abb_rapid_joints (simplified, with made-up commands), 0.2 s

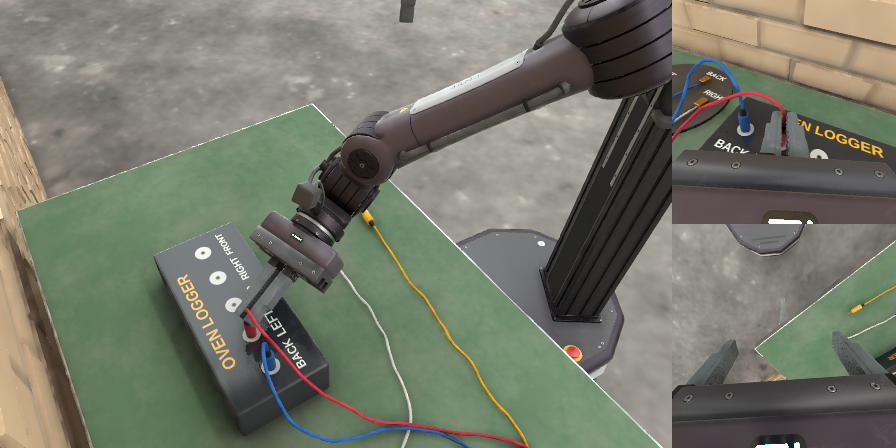R joints 145 -11 -133 95 -29 49 -158, 431 66 289, 0 0 -100, 0 100 0, 110. L joints 83 52 -124 72 -26 -58 -25, 629 546 110, 57 74 -36, 80 -60 2, 5. Torso joints 814. Camera 508 919 683, 3 -68 -74, -100 -4 0
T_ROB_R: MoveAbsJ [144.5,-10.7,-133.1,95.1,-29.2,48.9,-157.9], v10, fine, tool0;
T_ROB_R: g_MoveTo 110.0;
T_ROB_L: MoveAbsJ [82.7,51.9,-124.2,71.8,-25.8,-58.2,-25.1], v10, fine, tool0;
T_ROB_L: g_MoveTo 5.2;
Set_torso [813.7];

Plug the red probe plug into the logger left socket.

T_ROB_R: MoveAbsJ [144.2,-11.3,-133.4,93.8,-29.2,49.7,-158.2], v30, fine, tool0;
T_ROB_L: MoveAbsJ [81.6,51.5,-124.0,70.4,-26.3,-53.9,-25.5], v80, fine, tool0;
T_ROB_L: g_MoveTo 0.1;
Set_torso [811.6];
